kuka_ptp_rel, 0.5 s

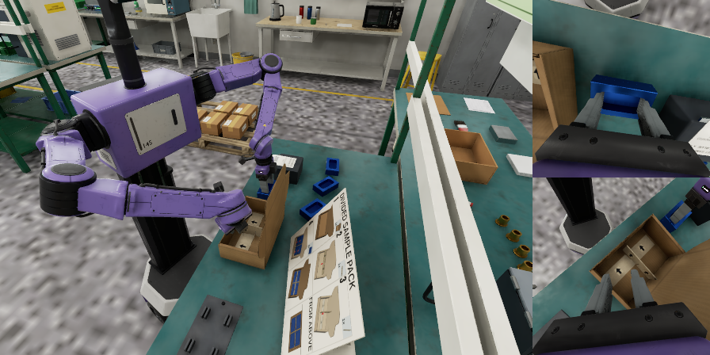R joints 100 25 64 83 -23 -80 76, 485 -36 159, -34 36 -87, 25 93 28, 35. L joints 113 63 36 130 -94 -68 108, 381 263 57, 11 4 -99, -34 94 0, 59. Torso joints 797. Base. Camera 916 -433 820, -48 61 -63, 79 61 0

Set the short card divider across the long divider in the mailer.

R: PTP_REL {A1 2.19, A2 -17.20, A3 -3.74, A4 1.31, A5 -19.90, A6 5.37, A7 0.52}
L: PTP_REL {A1 -2.04, A2 -1.31, A3 -0.37, A4 -1.30, A5 -2.82, A6 2.36, A7 0.79}
L: GRIP(49.4)
